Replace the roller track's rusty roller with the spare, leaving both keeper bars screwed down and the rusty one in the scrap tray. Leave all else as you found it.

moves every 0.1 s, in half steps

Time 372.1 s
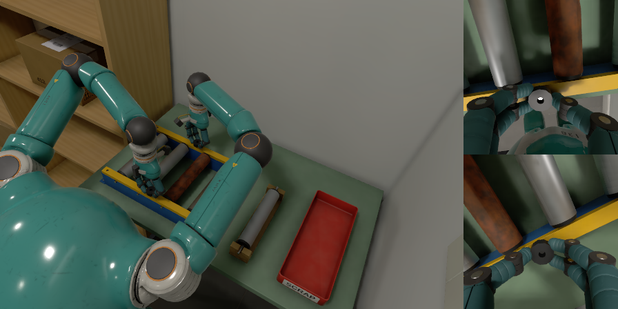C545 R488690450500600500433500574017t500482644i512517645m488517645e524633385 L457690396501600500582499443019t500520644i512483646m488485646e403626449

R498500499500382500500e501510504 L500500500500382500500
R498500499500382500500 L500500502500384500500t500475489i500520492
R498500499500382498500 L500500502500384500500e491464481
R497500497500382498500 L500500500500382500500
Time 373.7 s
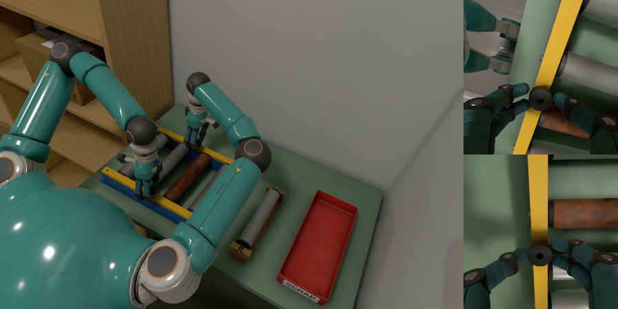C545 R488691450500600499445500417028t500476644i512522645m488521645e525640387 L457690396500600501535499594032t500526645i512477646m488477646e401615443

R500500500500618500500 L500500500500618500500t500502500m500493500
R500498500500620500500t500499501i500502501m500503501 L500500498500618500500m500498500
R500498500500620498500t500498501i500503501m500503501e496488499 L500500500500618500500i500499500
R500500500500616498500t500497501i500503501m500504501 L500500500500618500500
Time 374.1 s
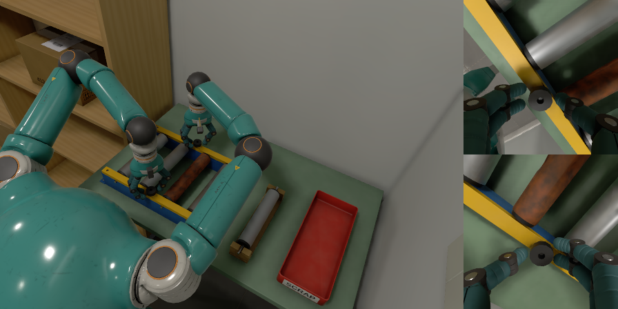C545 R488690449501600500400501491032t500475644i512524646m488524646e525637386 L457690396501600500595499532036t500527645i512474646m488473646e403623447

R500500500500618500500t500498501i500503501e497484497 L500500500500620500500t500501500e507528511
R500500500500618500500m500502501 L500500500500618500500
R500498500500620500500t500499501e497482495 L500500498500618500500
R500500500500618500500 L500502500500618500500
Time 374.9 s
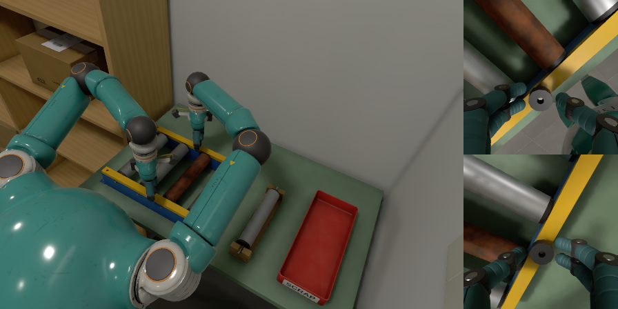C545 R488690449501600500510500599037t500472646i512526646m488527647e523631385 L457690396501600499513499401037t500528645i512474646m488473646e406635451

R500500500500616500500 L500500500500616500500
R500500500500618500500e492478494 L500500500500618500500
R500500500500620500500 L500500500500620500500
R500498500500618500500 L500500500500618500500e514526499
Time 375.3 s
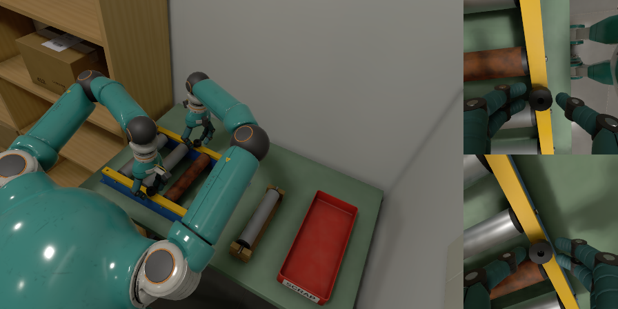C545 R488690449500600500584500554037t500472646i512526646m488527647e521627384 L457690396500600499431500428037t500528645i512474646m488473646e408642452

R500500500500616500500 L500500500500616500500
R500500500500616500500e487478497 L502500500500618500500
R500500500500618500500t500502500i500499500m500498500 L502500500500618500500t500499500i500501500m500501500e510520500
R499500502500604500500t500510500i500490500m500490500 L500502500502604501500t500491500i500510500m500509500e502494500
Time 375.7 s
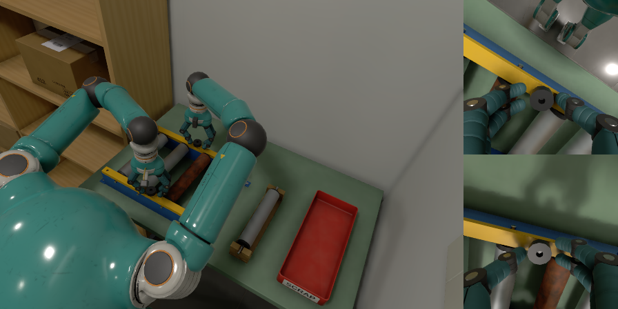C545 R488690449500600500596500471034t500474646i512525646m488525647e519622383 L457690396500600499400500507036t500527645i512474646m488474646e410647452

R498502500500584500500t500506498i500496499m500496499 L500500500502584500500t500495499i500504499m500504499e495480497
R500500500500552500500t500518493i500486496m500486496 L500500500500552500500t500500501i500501500m500500501
Rt500528485i500479491m500479491 Lt500501500i500504500m500504500
R504500501500504500500t500534481i500476489m500476489 L500500500500504500500i500504501m500504501
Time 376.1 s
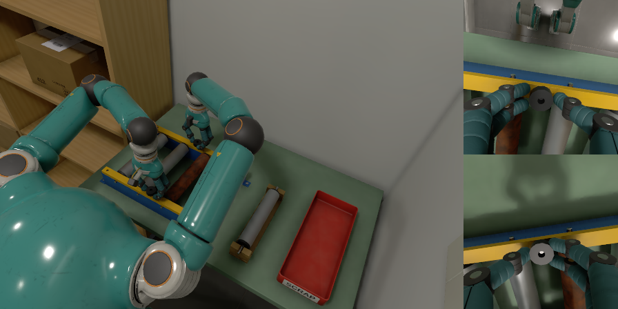C545 R487691449500600499582500442019t500480644i512517645m488517645e517620383 L457690396500600500407500538028t500524645i512480646m488479647e410645452

Rt500532482i500477490m500478490 Lm500505500
Rt500533482i500476490m500477490 L500500500t500495499i500503499m500503499
R504496499500494498500 L502500500500494500500t500480493i500514495m500513495
R504496499500472500500 L500500500500472500500t500469485i500523489m500523490e497486497
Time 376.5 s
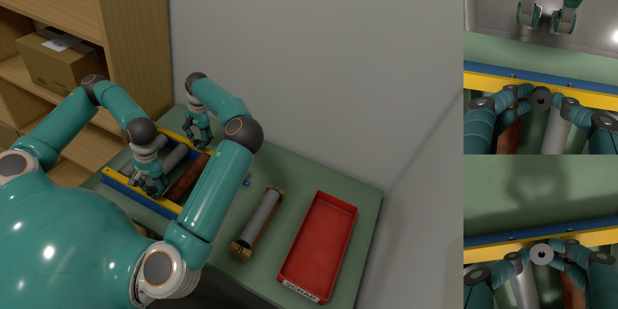C545 R487691450501600499584499445018t500481644i512517645m488516645e517620383 L457690396500600500406500534021t500521645i512484646m488483646e410645452

R504498499500444500500 L502500500500446500500t500466481i500526487m500525488
R504498499502418500500 L502498500500420500500t500468483i500526488
R504498499500400500500e515516501 L502498500500400500500t500469484i500524489m500523490e489474498
R504498499500392500500 L502498500500394500500t500470485
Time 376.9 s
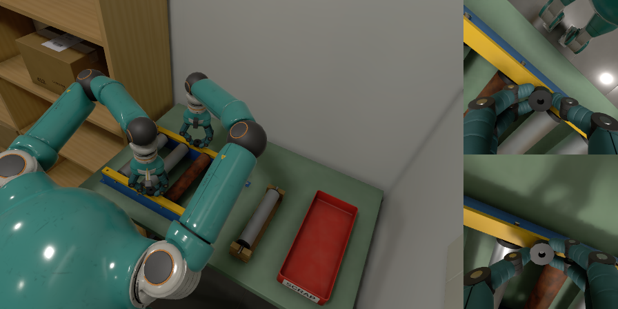C545 R487691449501600499600499504018t500481644i512517645m488516645e519624384 L457690396500600500404500472019t500520644i512484646m488484645e408641452

R504498501500388500500e513516501 L502498500500392500500i500523490e486470495
R504498501500388502500 L502498500500390498500t500471485m500522490
R504498501500392502500 L500498500500392498500
R502498501500392500500e507514502 L500500502500392500500e488470495
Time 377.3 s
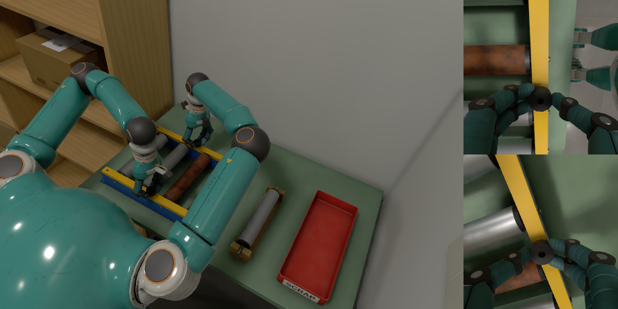C545 R487691449500600500565500576018t500481644i512517645m488516645e522628384 L457690396501600499455500411019t500520644i512484646m488484646e406635451

R502498501500390500500 L500500500500392500500
R500498502500390500500 L500498500500392500500
R500498502500390502500e505514503 L500500500498390500500t500472486i500522490m500522491e490470492
R500498500500392500500 L500500500500392500500
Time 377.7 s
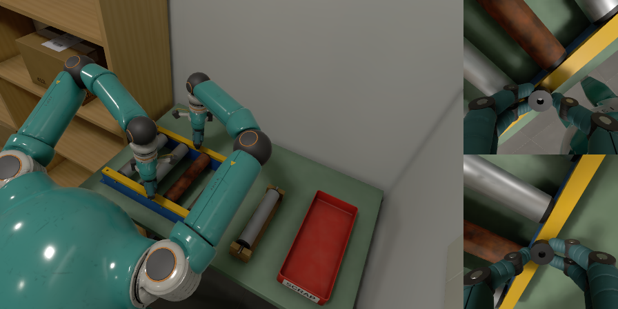C545 R488691449500600500488500599018t500482644i512517645m488516645e523631385 L457690396501600499535499406019t500520644i512484646m488484646e404628449

R500498500500394500500 L500500500500394500500
R498498500498392500500e503514503 L500500500500392500500e489468488
R498498500500392500500 L500500500500392500500
R498498499500392500500e501510504 L498500500502392500500
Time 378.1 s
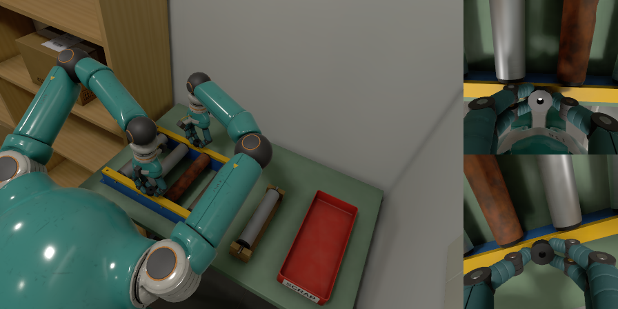C545 R488691450500600500420500560018t500482644i512517645m488517645e524634385 L457690396501600500592499460019t500520644i512484646m488484646e402622447

R498498499500390500500 L498500500500390498500
R497498497500390500500t500531483i500475488 L500500500500392498500t500472487m500521491
R497498497500390500500e500510502 L500500500500392500500e493466481
R497498497500392498500 L500498500500392500500t500473487
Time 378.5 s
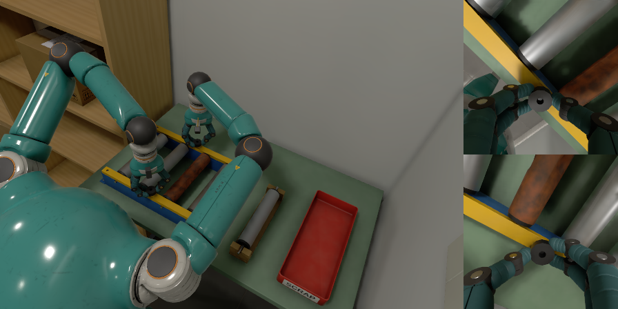C545 R488690450500600500402500482018t500482644i512517645m488517645e525637386 L457690396501600500592499540019t500520644i512484646m488484646e401615443

R499496496500394498500 L500496500500394500500e498486490
R499496496498410500500 L500496500500410500500
R499498496498430500500 L500496500500430500500
R499498494500460500500e500496500 L500498498502460500500
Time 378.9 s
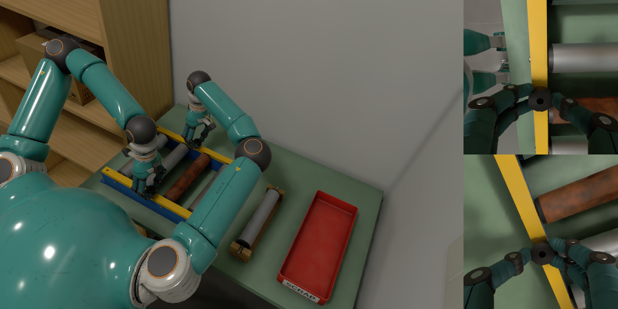C545 R488690450500600500430500429018t500482644i512517645m488517645e525639387 L457690396501600500552499585019t500520644i512484646m488484646e400611441

hold
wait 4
L500498498
hold
hold
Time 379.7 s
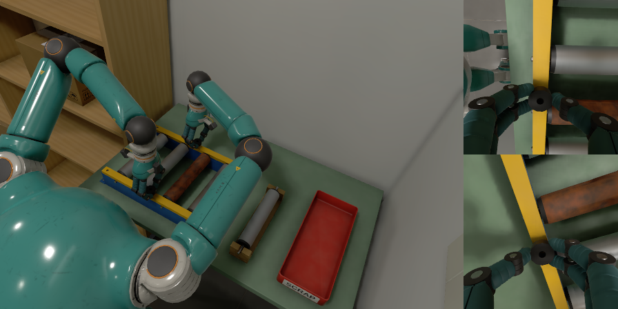C545 R488690450500600500432500427018t500482644i512517645m488517645e525638386 L457690396501600501550499586019t500520644i512484646m488484646e400611440

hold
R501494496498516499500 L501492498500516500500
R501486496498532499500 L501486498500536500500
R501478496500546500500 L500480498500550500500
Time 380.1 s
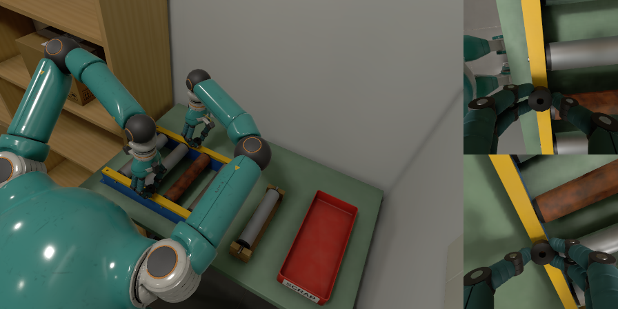C545 R488688450500600500421500438018t500482644i512517645m488517645e525638386 L457687396501600501565499576019t500520644i512485646m488483646e400611441

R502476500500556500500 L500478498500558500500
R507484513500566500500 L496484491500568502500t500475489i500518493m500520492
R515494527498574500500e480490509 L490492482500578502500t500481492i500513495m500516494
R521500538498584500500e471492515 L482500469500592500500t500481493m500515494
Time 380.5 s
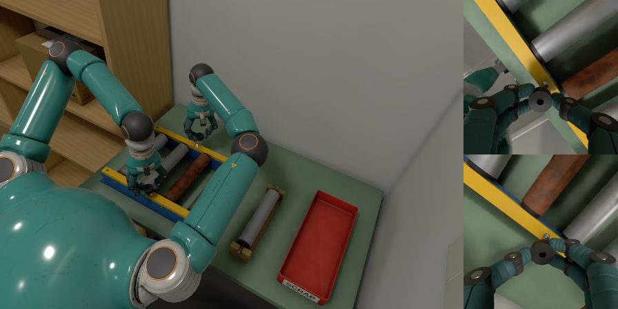C545 R490685454500600499401500486018t500482644i512517645m488517645e522635387 L455684393501600501595499531019t500520644i512485646m488483646e401614443

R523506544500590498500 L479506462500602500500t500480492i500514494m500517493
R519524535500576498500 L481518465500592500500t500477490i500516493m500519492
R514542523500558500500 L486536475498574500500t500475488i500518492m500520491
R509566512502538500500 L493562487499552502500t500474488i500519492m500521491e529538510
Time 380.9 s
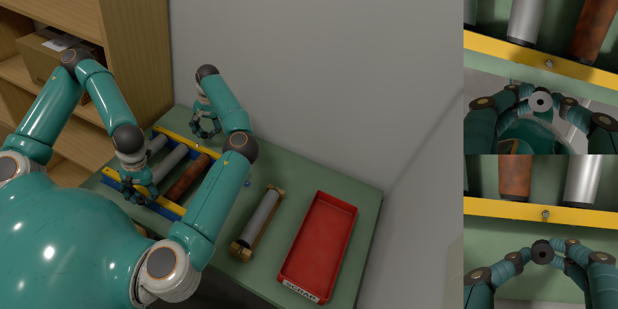C545 R494691460500600499407500538018t500482644i512517645m488517645e517638391 L452690386501600500595499468019t500520644i512485646m488483646e406621445

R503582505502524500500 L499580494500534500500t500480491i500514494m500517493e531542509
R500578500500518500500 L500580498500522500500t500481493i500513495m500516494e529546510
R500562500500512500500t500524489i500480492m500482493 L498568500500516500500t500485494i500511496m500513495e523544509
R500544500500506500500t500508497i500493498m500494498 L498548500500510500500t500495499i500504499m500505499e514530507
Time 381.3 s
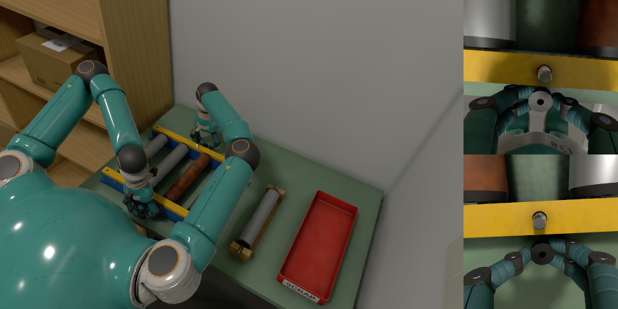C545 R494707461500600499413501549018t500482644i512518645m488517645e519646391 L451707386501600500588499453020t500521645i512485646m488483646e412630447

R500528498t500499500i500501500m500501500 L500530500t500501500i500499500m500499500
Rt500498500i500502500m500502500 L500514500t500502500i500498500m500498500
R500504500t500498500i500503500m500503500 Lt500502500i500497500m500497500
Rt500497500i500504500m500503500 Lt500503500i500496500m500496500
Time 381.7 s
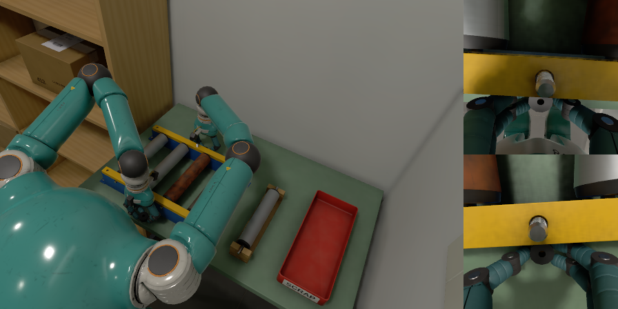C545 R494710460500600499413501549025t500478644i512521646m488520645e520647392 L451710386501600500588499453025t500523645i512482646m488480646e413633447

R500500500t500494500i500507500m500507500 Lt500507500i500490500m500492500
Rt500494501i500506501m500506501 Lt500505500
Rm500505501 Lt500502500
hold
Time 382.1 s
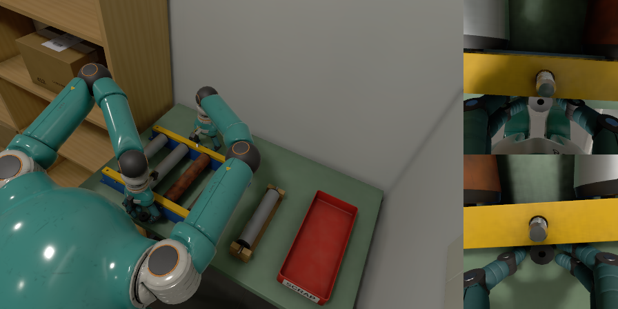C545 R494710460500600499413501549037t500472645i512527647m488526646e520648392 L451709386501600500588499453038t500528645i512473646m488473646e413633447

R502498500 L500500502
hold
hold
hold
R500482500t500501500i500498500m500499500 L500482500t500499500i500501500m500501500
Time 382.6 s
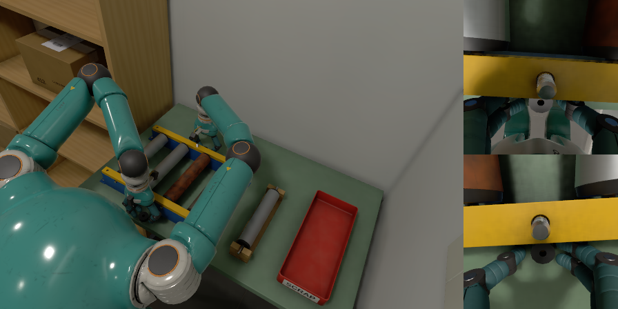C545 R494709460500600499413501549037t500472645i512527647m488527646e520647391 L452710386501600500588499453039t500528645i512473646m488473646e413633448

R500460500t500505499i500495499m500496499 L500458500t500494499i500504499m500505499
R498432500t500502500i500498500m500498500 L500432500t500498500i500501500m500502500
R498414499500504500500t500499500i500501500m500500501e488450493 L502416501500496500500t500493498i500505499m500505499
R497424495500522500500t500498501 L503426505500478500500t500502501i500499501m500498501
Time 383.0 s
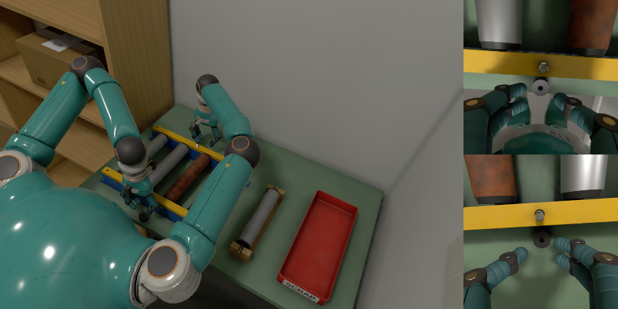C545 R494698460500600499413500549032t500475645i512524646m488525646e518640391 L452698386501600500588499453033t500525645i512475646m488476646e408626446

R493446489500544500500m500501500 L504448509500454500500t500503501i500499501
R490472482500572500500 L510470516500426500500e476462487
R486486477500596500500 L513486520500404500500m500499500e478464487
R486492475500608500500 L511492522500394500500e481470488
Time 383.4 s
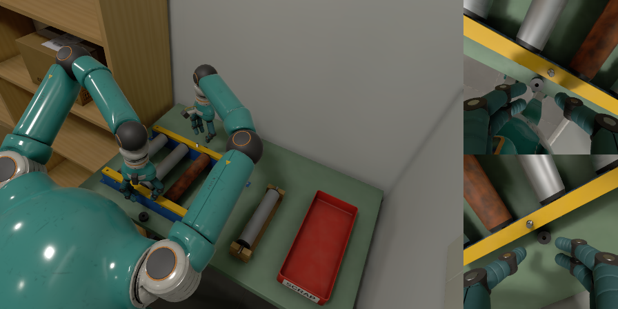C545 R492688457500600500449500586036t500473646i512526646m488526646e520634388 L453688389501600500600499505036t500527645i512474647m488474647e403617444

R486492475498608500500 L512494524500394500500e483472488
R486494475498608500500 L514494523500394500500
R486494475500602500500e506474484 L513494521500398500500e490486494
R491496481500578500500e503476487 L509496519502422500500e497502503
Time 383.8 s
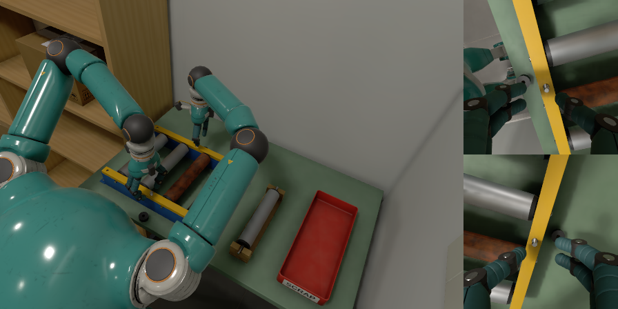C545 R489687451501600500526500597036t500473646i512526646m488526646e522629385 L456686394501600500567499574036t500527645i512474647m488474647e400613442

R493496487500552500500 L505498511502448500500e499504504
R497500495498526500500 L503500505500474500500e498500500
hold
L500500500
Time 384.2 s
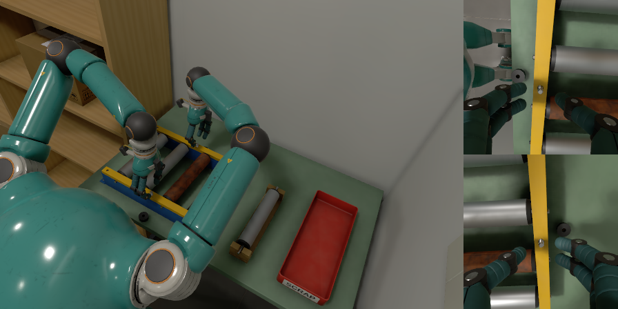C545 R488686449500600499549500587036t500473646i512526646m488526646e522627384 L457686396500600501547499588036t500527645i512474647m488474647e400613442

R500498500
R500502500
R500520500 L500510500
R499538502502500500500t500504500i500496500m500496500 L500524500
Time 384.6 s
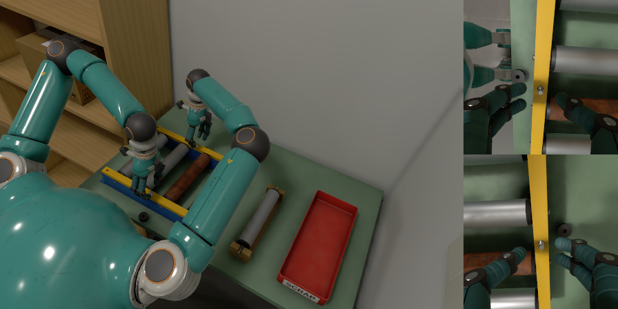C545 R488689449500600500549500587035t500473646i512526646m488526646e522628384 L457688396500600501547499588036t500527645i512474647m488474647e400613442

R499544502t500512500i500488500m500488500 L500532500500502500500
R500536500t500507498i500495499m500495499 L500534500t500496500i500505500m500504500
R500522500t500502500i500498500m500498500 L500530500t500489500i500512500m500512500
Rt500501500i500498500m500498500 L498524499t500493498i500506498m500506498
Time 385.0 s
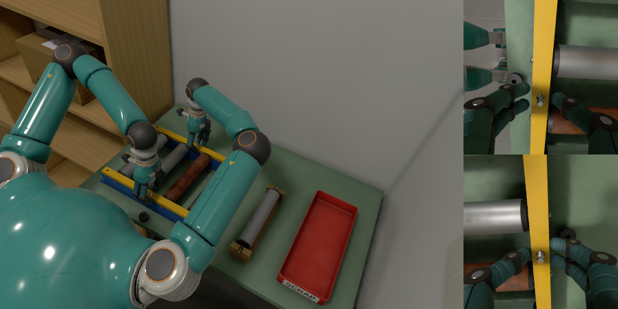C545 R487695450501600500549499587022t500480645i512519646m488519646e523632385 L457695396500600501548499588023t500520646i512481647m488480647e403616443

Rt500512497i500491498m500491498 Lt500498500i500503500m500502500
Rt500522490i500483494m500483494 L500504500t500497499i500502499m500502499
Rt500527486i500479491m500479491 Lt500486495i500511497m500511497
Lt500476489i500519493m500519493
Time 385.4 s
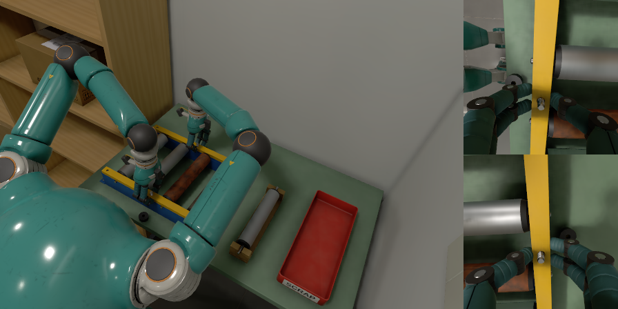C545 R487696450501600500549500587016t500484644i512517646m488517646e523632385 L457696396500600501548499588017t500518644i512483646m488483646e403617444

R500496500i500479491m500479491 L500498500t500474487i500521491m500521492
R500488500 L500488500
R500474500m500478491 L500474500
R500460500 L500458500
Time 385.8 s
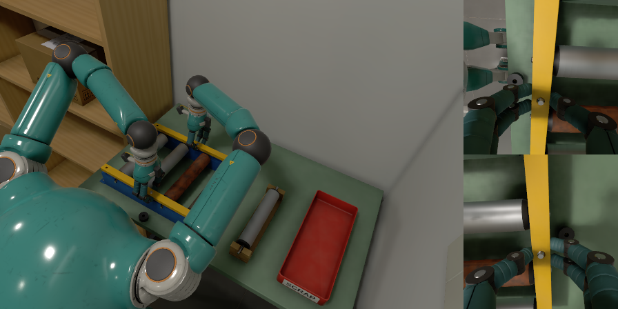C545 R488692450501600500549500587016t500484644i512517646m488517646e523631385 L457692396500600501548499588016t500517644i512484646m488484646e402616443

R502452501 L496448499m500520491
R518460506e495480495 L477456497
R540474511 L454472497
R570488518 L433484495e443500512
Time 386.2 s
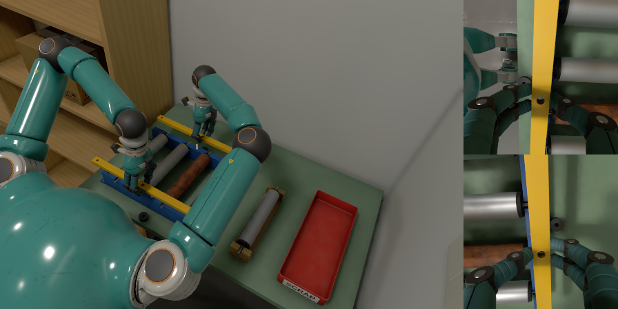C545 R494685451500600500549500587016t500484644i512517646m488517646e523628384 L450684395501600501548499588016t500517644i512484646m488484646e395612443

R594498525 L423490496e439514519
R605506528 L433494495
R601510527 L454496497
R581528520 L477498497
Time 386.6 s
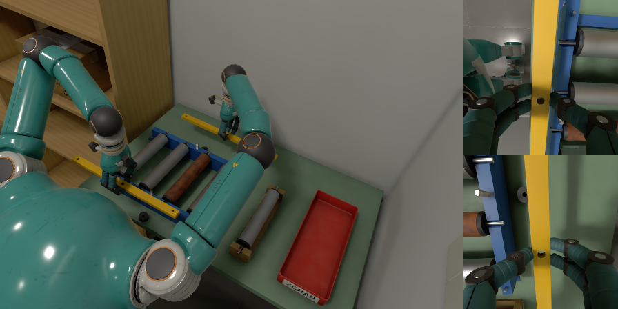C545 R516687457500600500549500587016t500484644i512517646m488517646e526632384 L437683395501600501548499588016t500517644i512484646m488484646e384614445

R557548513
R529568510
R511580504e511532504 L500498500
R502572500
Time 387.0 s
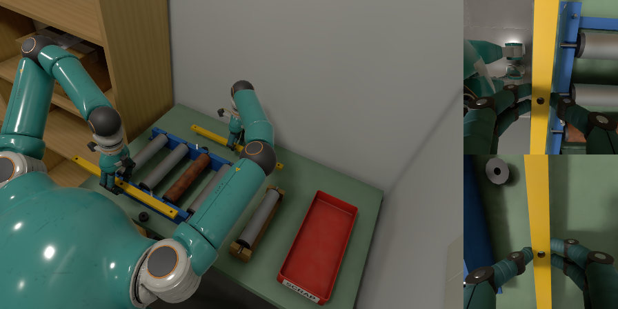C545 R521702459500600500549500587016t500484644i512517646m488517646e528640385 L437683395501600501548499588016t500517644i512484646m488484646e383614445

R500556500t500519492i500484494m500483494
R500540500t500507497i500494498m500494498
R498522500t500499500i500501500m500501500
R498508500t500498500i500502500m500502500
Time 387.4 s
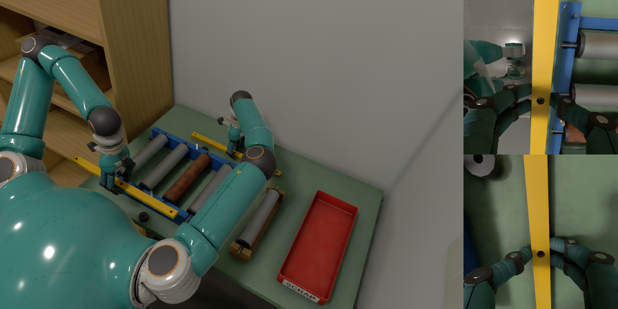C545 R521710459500600500549500587019t500482645i512518646m488518646e529645385 L437683395500600501548499588016t500517644i512484646m488484646e383614445

Rt500498500i500503500m500504500
Rt500497500i500504500m500505500
Rt500493500i500508500m500508500
Rt500491500i500508500m500509500
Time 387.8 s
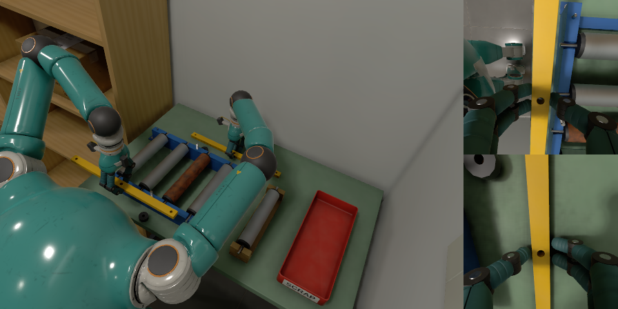C545 R521710459500600500549500587029t500477645i512523646m488523646e529645385 L437683395501600501548499588016t500517644i512484646m488484646e383614445

Rt500491501i500508501m500508501
R500500500t500491501i500508501m500508501
R500484500t500483500i500517500m500516500
R500464500i500518499m500518499
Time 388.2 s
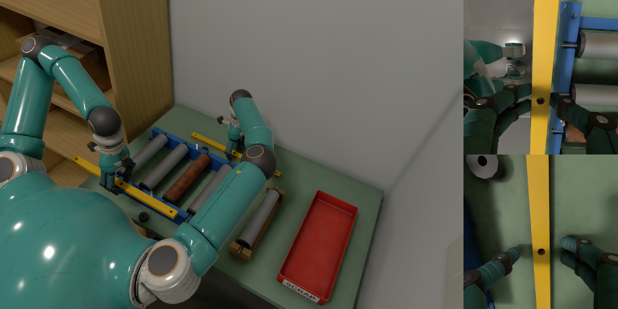C545 R521707459500600500549500587057t500462645i512536647m488536647e529644385 L437683395500600501548499588016t500517644i512484646m488484646e383614445

R500430500t500494500i500508500m500508500
R497406497500498500500t500501500i500499500m500499500e486452495
R489410486500488500500
R475432473500474500500
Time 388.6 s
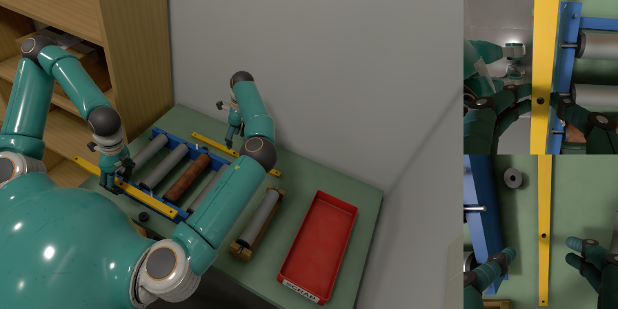C545 R519690457500600500543499590062t500460645i512539646m488539646e528636383 L436683395501600501548499588016t500517644i512484646m488484646e383614445

R461460458500454500500
R448482445500438498500i500499500
R440494436498430499500e529480464
R437498435498428500500e525484467
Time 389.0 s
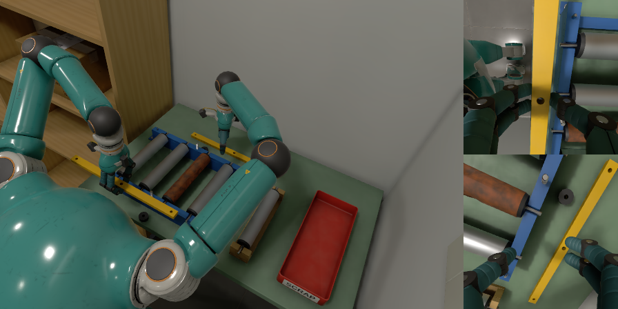C545 R509686446501600500504499600061t500460645i512539646m488538646e534630376 L437683395501600501548499588016t500517644i512484646m488484646e383614445

R437498433499428502500e522488472
R439500432498428500500
R439500432498428500500
R439502434498430500500
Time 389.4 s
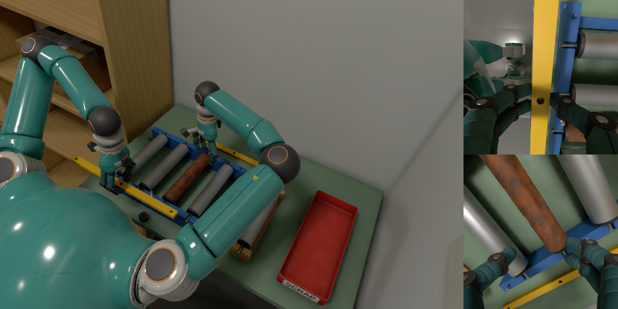C545 R494686430501600500445500583061t500460645i512538646m488538646e538628371 L437683395501600501548499588016t500517644i512484646m488484646e383614445

R439502434499430502500e506496490
R442500438499434502500e502494493
R456500455498452500500
R473500472498468500500
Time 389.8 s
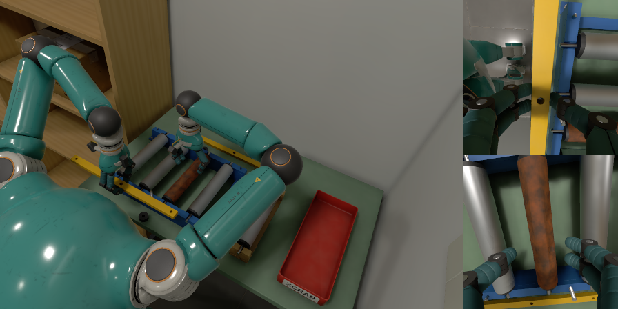C545 R483686418501600500415501553061t500460645i512538646m488538646e539627369 L437683395501600501548499588016t500517644i512484646m488484646e383614445

R487500487498484500500
R497500497
hold
hold
hold
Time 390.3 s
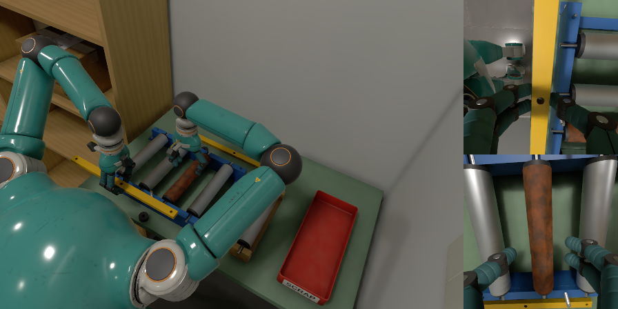C545 R482686417501600500413501549061t500460645i512538646m488538646e538628370 L437683395501600501548499588016t500517644i512484646m488484646e383614445

R500520500502500500500
R500540500t500504500i500496500m500496500
R500548500t500512500i500488500m500488500
R500546500t500512500i500488500m500488500
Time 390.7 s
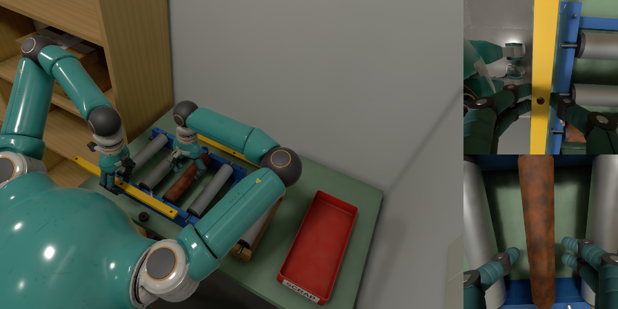C545 R482694417501600500413501549047t500467645i512532647m488532647e539631371 L437683395500600501548499588016t500517644i512484646m488484646e383614445

R500542500t500504500i500497500m500497500e501514506
R500532500t500508498i500494499m500494499
R500516500t500503500i500496500m500497500
Rt500507499i500494499m500495499 Lt500476488m500521490
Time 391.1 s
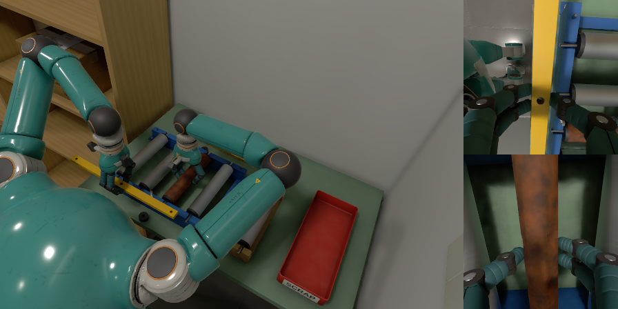C545 R482700417501600500413500549038t500472645i512527647m488527646e540634372 L437683395501600501548499588016t500517644i512484646m488484646e383614445

Rt500517495i500487497m500487497
Rt500527489i500479493m500479493
hold
Rt500526489i500479493m500479493
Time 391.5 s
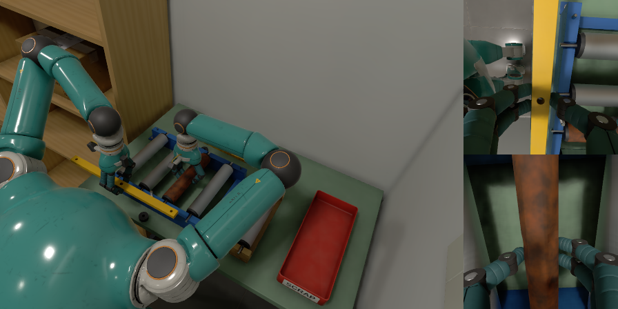C545 R482700417501600500413501549035t500474645i512526646m488526646e540634372 L437683395500600501548499588016t500517644i512484646m488484646e383614445

R500490500t500525491m500480494
R500470500t500524491i500480494
R500446500
R501432498
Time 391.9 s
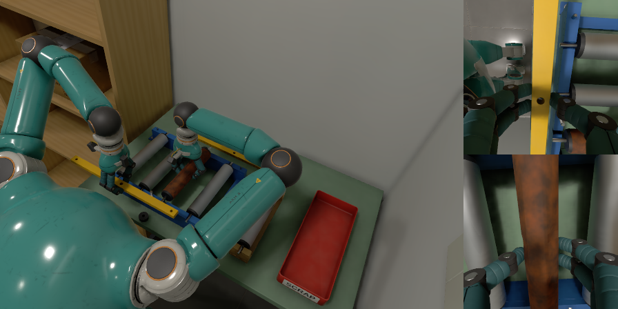C545 R482692417501600501413500549035t500474645i512526646m488526646e539631371 L437683395500600501548499588016t500517644i512484646m488484646e383614445

R522432489
R556448474e530476446
R589470458
R611486447
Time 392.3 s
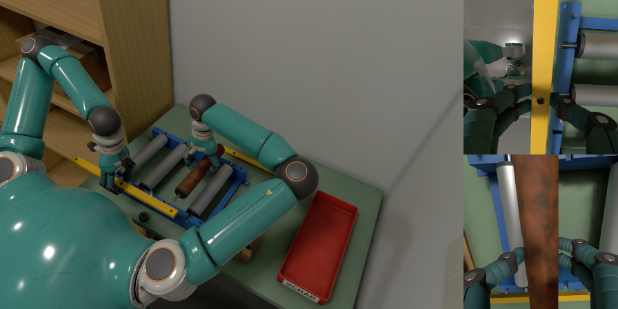C545 R496683410501600501413500549035t500474645i512526646m488526646e546627360 L437683395501600501548499588016t500517644i512484646m488484646e383614445

R624496442500502498500
R628500443e550516383
R626500441t500523491i500481494m500481494e538516384
R626498441e527518389
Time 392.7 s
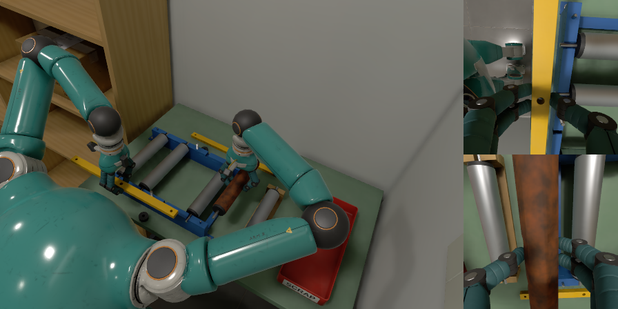C545 R524683397501600501413500549035t500474645i512526646m488526646e557631334 L437683395501600501548499588016t500517644i512484646m488484646e383614445

R626498441e516516395
R628498443
R626498443
R626500441
